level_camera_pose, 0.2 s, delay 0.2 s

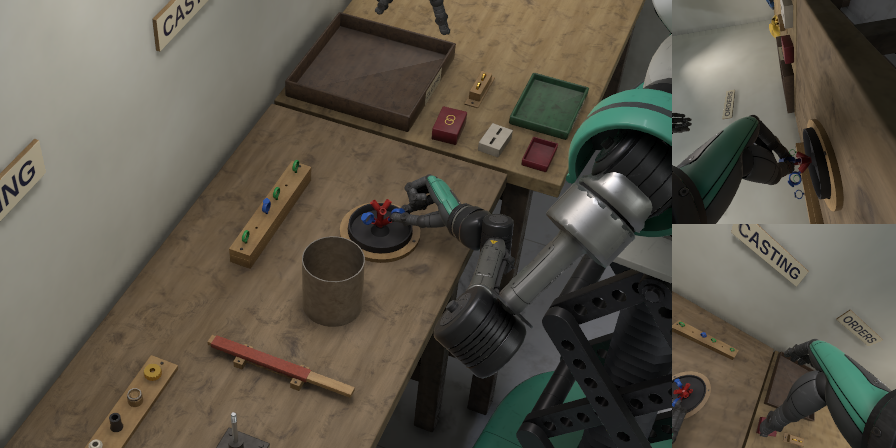R 145 1060 1547, 0 100 0, -86 0 51, 96, tips 15 -12 123, 21 106 124, 4 106 125, -13 107 122, -28 104 102. L 134 1364 1398, -86 47 22, -14 20 -97, 0, tips 14 -36 125, 17 -48 124, 6 -44 68, -10 -41 60, -21 -40 55. Camera 2227, 1 71 71, 100 -2 0
R536765637500600500414500551096t500500500i500500500m500500500r500500500l500500500 L533841599414547522486520403000t500500500i500500500m500500500r500500500l500500500

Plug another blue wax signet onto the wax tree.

L533842600414547522486520403000t501492498i500503498m500500499r500500499
